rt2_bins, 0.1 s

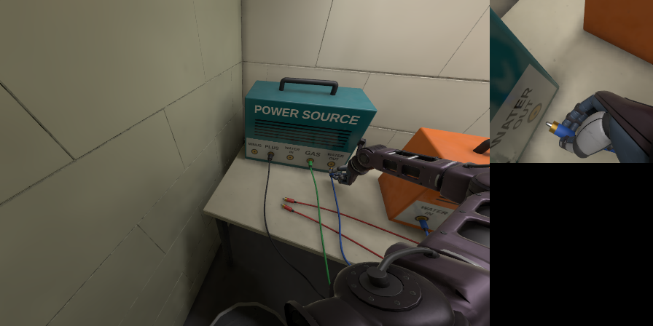R 407 -568 859, 72 28 -64, -40 -58 -71, 10, tips 11 28 105, 20 50 106, 6 51 105, -8 35 47, -18 35 43. Base. Head -24 43. Camera 126 -38 1362, 67 -30 -68, -41 -91 0

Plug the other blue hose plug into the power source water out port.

0 129 127 128 128 129 124 255 128 128 128 128 128 128 128 128 128 128 128 128 128 128 128 128 128 128 128 128
